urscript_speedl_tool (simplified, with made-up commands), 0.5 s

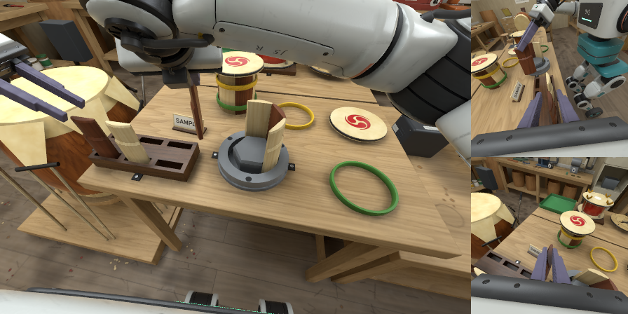R -96 183 377, -8 64 76, 99 0 11, 13. L -351 220 327, 80 58 -16, -20 0 -98, 38. Base. Head 6 49. Camera 404, 0 76 65, 100 0 0

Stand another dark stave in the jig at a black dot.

right: speedl(in_tool([-0.007, 0.086, -0.008, -0.55, 0.00, 0.47]), a=5)
right: rq_move(255)
left: speedl(in_tool([0.000, 0.000, 0.000, 0.00, 0.00, 0.00]), a=5)
left: rq_move(180)
set_base([0.000, 0.000, 0.000])
set_head([0.00, 0.00])
